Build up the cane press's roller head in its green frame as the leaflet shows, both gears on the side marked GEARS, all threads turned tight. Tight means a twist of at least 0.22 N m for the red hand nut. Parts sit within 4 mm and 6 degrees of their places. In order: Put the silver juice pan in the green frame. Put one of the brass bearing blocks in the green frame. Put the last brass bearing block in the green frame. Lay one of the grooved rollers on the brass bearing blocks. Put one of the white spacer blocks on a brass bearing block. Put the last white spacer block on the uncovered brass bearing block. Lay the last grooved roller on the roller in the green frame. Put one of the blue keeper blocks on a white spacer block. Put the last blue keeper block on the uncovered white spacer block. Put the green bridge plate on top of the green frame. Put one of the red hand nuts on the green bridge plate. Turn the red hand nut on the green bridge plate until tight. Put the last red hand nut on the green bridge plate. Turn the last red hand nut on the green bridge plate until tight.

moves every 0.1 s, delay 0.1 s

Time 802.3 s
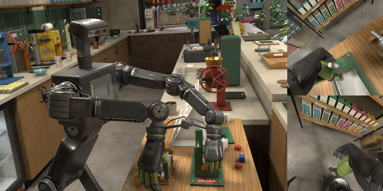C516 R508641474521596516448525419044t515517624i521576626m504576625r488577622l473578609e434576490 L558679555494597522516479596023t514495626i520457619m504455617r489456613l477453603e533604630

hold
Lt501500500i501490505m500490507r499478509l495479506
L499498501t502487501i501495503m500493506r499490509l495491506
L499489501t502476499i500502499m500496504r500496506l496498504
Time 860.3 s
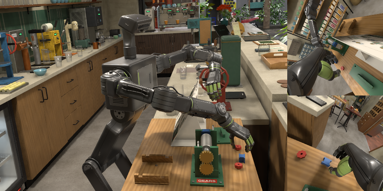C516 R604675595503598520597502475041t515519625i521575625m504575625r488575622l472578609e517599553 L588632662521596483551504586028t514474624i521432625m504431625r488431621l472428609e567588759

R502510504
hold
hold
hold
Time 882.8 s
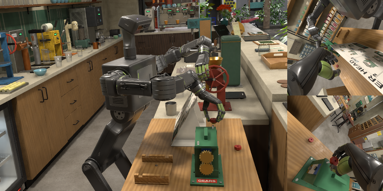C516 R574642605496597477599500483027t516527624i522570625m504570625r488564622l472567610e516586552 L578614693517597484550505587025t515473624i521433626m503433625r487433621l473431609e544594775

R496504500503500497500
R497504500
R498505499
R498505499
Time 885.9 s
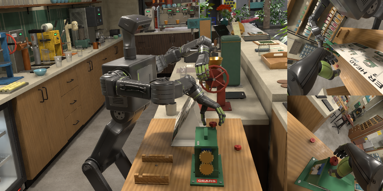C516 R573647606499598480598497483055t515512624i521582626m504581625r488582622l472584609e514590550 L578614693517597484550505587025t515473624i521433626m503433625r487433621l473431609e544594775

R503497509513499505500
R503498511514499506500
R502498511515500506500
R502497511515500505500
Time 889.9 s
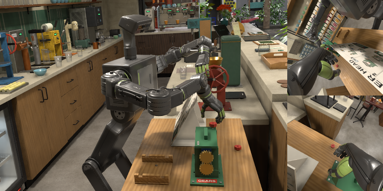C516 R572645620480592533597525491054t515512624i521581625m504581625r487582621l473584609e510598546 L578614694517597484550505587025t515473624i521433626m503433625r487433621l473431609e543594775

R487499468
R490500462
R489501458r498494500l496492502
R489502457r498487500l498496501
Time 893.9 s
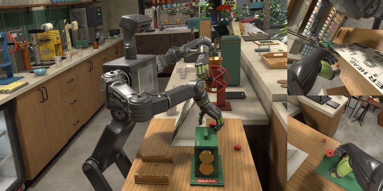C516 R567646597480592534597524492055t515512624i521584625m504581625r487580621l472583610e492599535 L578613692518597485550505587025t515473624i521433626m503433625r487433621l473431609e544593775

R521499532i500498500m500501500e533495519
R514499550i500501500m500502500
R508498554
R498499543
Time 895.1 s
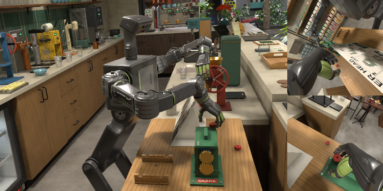C516 R568645605481592534597523493064t515512624i523590625m506593626r488585621l472585609e497598537 L579614694517597484550505587025t515473624i521433626m503433625r487433621l473431609e544594775

R510502478i497487500m499490499r500498500
R522500503i499490500m500498500r500501500
R521500531i500498500m500501500
R514500550i500501500
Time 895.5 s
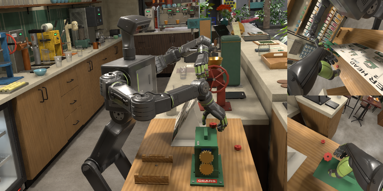C516 R573646602480592534597525491053t515512624i521579625m504580625r488581621l472584609e500598539 L578613693518597485550505587025t515473624i521433626m503433625r487433621l473431609e544594775

R508499555
R499498544
R485498522
R478499499
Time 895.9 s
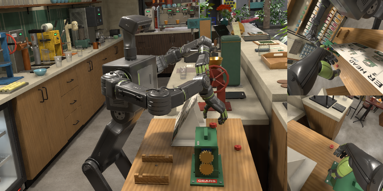C516 R575646620479592533596525491054t515512624i521581625m504581625r488582621l472584609e510598546 L578614694517597484550505587025t515473624i521433626m503433625r487433621l473431609e544594775

R481500480e481497484
R488500468
R491500463
R491500459l497493501
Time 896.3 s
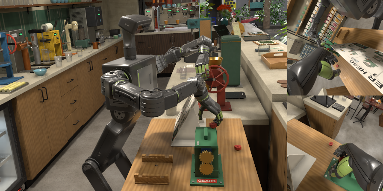C516 R570646612480592534597524493054t515512624i521581625m504581625r490589621l474587608e503597541 L578614693517597484550505587025t515473624i521433626m503433625r487433621l473431609e544594775

R491500456r498489500l499497500
R496501459m497491499r499488500l499500500
R506500477m498489499r499497500l500501500
R514497498497500498500i499493500m499498500r500501500
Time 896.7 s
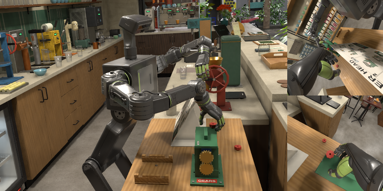C516 R568646597480592534597524492056t515512624i521583625m505582625r488580621l472583609e493598535 L578614693518597485550505587025t515473624i521433626m503433625r487433621l473431609e544594775

R512497511491497494500i500499500
R505500515486495491500
R501502515485494489500m500501500
R499503514486494489500
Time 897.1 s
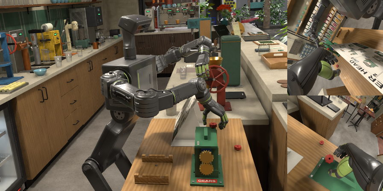C516 R573646602489598517599512495054t515512624i521581625m504581625r488582621l472584609e500596538 L578614693517597484550505587025t515473624i521433626m503433625r487433621l473431609e543594775

R498505512486495489500
R499505510488496491500
hold
R499500501498499499500
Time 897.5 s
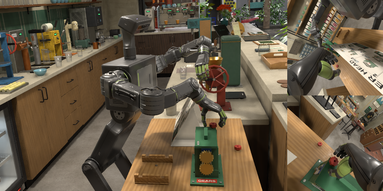C516 R573648605500600500600500500054t515512624i521581625m504581625r488582621l472584609e504596541 L578614693517597484550505587025t515473624i521433626m503433625r487433621l473431609e544594775

hold
hold
hold
Rt500505500i500495500m500496500r500495500l500495500
R499499500t500512500i500488500m500488500r500488500l500487500
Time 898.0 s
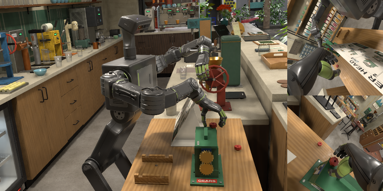C516 R573648605500600500600500500054t515512624i521581625m504581625r488582621l472583609e504596541 L578614693517597484550505587025t515473624i521433626m503433625r487433621l473431609e544594775

Rt500512500i500488500r500488500l500487500
Rt500511500i500489500m500488500r500488500l500488500
Rt500509500i500491500r500495500l500495500
Rt500502500i500499500m500499500r500496500l500497500
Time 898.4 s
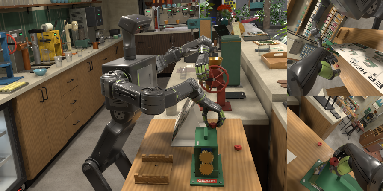C516 R574648605500600500600500500030t515523625i521568625m504569626r488567621l472568609e504596542 L578614693517597484550505587025t515473624i521433626m503433625r487433621l473431609e544594775

Rt501517495i500492497m501497498
Rt503530489i499485495m501493497
Rt504535486i499482494m501490496
R499499499500506500500t504535486i499479494m500487496r500499500l500499500
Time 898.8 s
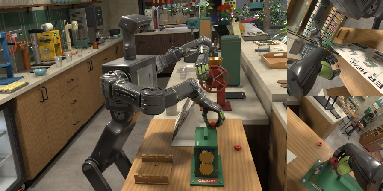C516 R573648605500600500600500500027t516526624i521568625m504569625r488565621l472567609e504596542 L578614693517597484550505587025t515473624i521433626m503433625r487433621l473431609e544594775

R500499499500513500500i499478493r500497500l500497500
R500499499500516500500t504534486
R500499498500517499500i499479493
R500499498500517500500
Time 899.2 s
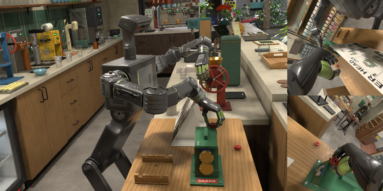C516 R573648606500600500599500483027t512526624i521567625m503569626r488562621l472564609e507596543 L578614693517597484550505587025t515473624i521433626m503433625r487433621l473431609e544594775

R500499497500517500500t509535485
R500499497500513500500
R500499497500509500500t512535485m501486495
R499499497500507500500
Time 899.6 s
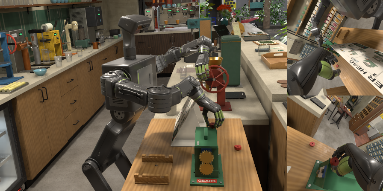C516 R574648606500600500593500463026t510526624i523566625m503569626r488562621l472564609e511596547 L578614693517597484550505587025t515473624i521433626m503433625r487433621l473431609e544594775

R499499497500507500500
R500499498500507500500
R499499498500507500500t513536485
R499499498500507500500
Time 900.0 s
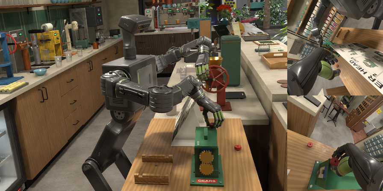C516 R574648605501600500590500456026t510526624i523566625m504569626r488562621l472564609e513597548 L578614693517597484550505587025t515473624i521433626m503433625r487433621l473431609e544594775

R499499497500506500500
R499499498500506500500t514536485
R499499499500500500500
Rt515536485
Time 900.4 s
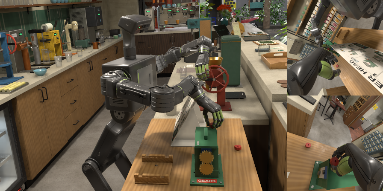C516 R574648605501600500587499450026t511526624i523566625m504569626r488562621l472564609e514597550 L578614693517597484550505587025t515473624i521433626m503433625r487433621l473431609e544594775

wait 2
R499499500t515537484
Rt513530489i497483494m500489496
Rt505512498i499494499m500496499
Rt500499500i500501500m500501500r500501500l500501500
Rt500497500i501503500m500503500r500503500l500503500
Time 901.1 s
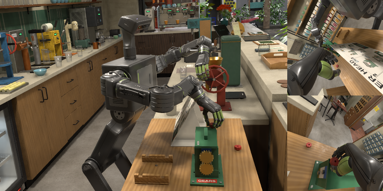C516 R574648605501600500588500453027t512525624i523566625m503569626r488562621l472564609e514597549 L578614693517597484550505587025t515473624i521433626m503433625r487433621l473431609e544594775

Rt501496500i500505500m500505500r500506500l500506500
Rt503489500i499512500m500512500r500515500l499515500
Rt503491500i498510500m501507500r500512500l500513500
Rt502495500i498506500r500510500l500510500
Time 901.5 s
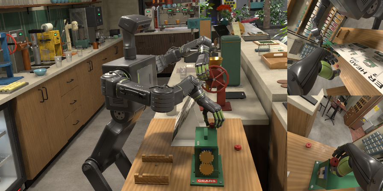C516 R574648605501600500588500452045t513517624i523576626m503578626r488573622l472575609e514597550 L578614693517597484550505587025t515473624i521433626m503433625r487433621l473431609e544594775

Rt501500500
hold
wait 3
R498498499
R498495499
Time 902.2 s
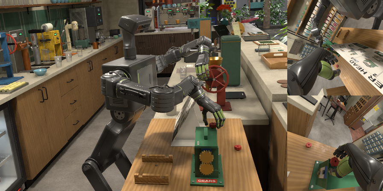C516 R574648605501600500588500452049t514515624i521579626m504579626r488579621l472581609e514597550 L578614693517597484550505587025t515473624i521433626m503433625r487433621l473431609e544594775

R500486500
R503478503
R520485512
R538501523
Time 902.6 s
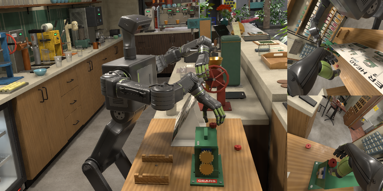C516 R576642606501600500588500452049t514515624i521579626m504579626r488579621l472581609e516593552 L578614693517597484550505587025t515473624i521433626m503433625r487433621l473431609e544594775

R543523526500501500500
R539542524
R535552521
R533555519500501499500
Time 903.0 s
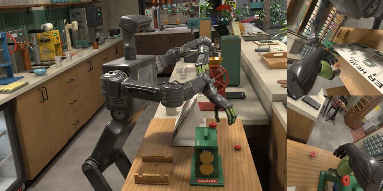C516 R594655617500600500587501451049t515515624i521579626m504579626r488579621l472581609e527601568 L578614693517597484550505587025t515473624i521433626m503433625r487433621l473431609e544594775

R531554518e511539541
R528552517e507542543
R520543512e504530535
R511530507499500499500e501518524
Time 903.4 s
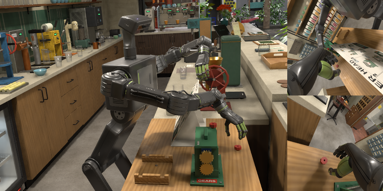C516 R607677624499600500587501450049t515515624i521579626m504579626r488579621l472581609e531615584 L578614693518597484550505587025t515473624i521433626m503433625r487433621l473431609e544594775

R503516502
R499505500
hold
hold
